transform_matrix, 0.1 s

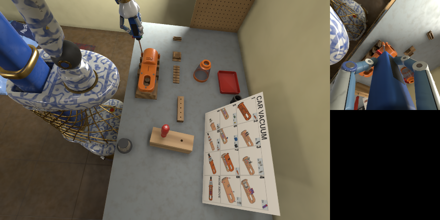R 313 217 999, 24 -3 -97, 95 23 23, 42, tips 0 -27 145, 26 16 146, -24 14 146. Base. Camera 434 -481 1582, 6 44 -90, 100 5 8
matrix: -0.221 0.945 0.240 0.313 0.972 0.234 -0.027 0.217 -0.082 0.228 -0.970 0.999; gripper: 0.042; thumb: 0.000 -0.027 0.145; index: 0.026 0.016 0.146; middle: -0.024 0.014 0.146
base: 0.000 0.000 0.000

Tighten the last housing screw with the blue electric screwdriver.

matrix: -0.219 0.943 0.250 0.314 0.972 0.234 -0.029 0.216 -0.086 0.237 -0.968 0.998; gripper: 0.027; thumb: 0.001 0.004 0.130; index: -0.017 -0.007 0.116; middle: 0.019 -0.011 0.105
